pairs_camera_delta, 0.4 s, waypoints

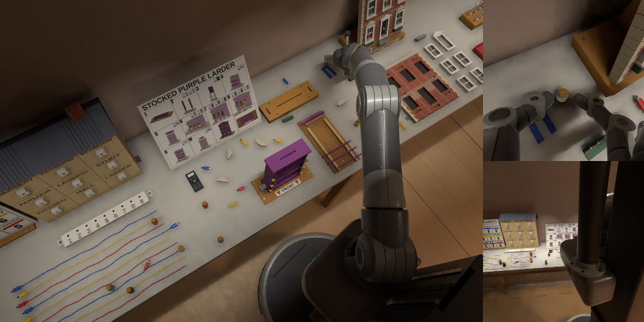R 425 -441 1536, 5 -26 96, 100 -2 -6, 28, tips 0 -27 176, 30 125 157, 0 25 178, -30 125 157. Base. Camera 1300, 0 -39 -92

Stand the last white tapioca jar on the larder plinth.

position x=+1 y=-3 z=+13 rotation rx=+0.3 ry=+0.0 rz=+0.0 thumb thumb_x=+0 thumb_y=+0 thumb_z=+0 index index_x=+0 index_y=+1 index_z=-1 middle middle_x=+0 middle_y=+0 middle_z=+0 ring ring_x=+0 ring_y=+0 ring_z=+0 | base forward=+0 left=+0 turn_left=+0.0
